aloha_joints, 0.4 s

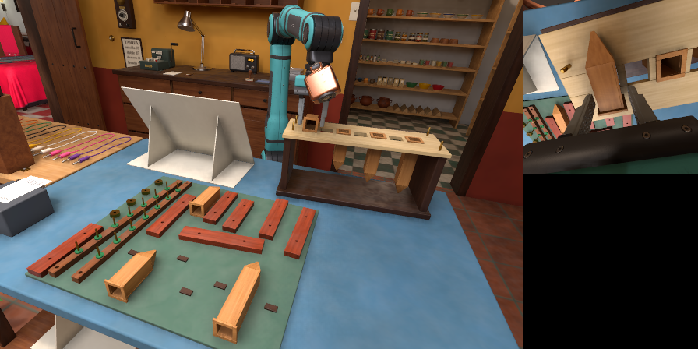R joints -9 -11 105 -1 82 21, 553 74 1008, 6 -1 -100, 20 98 0, 51. Base. Camera 1351 -55 1248, -88 -1 -47, -3 100 4
[-0.156, -0.188, 1.840, -0.018, 1.434, 0.361, 0.47, 0.000, 0.000, 0.000]

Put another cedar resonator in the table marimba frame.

[-0.122, -0.106, 1.759, 0.029, 1.572, 0.323, 0.47, 0.000, 0.000, 0.000]
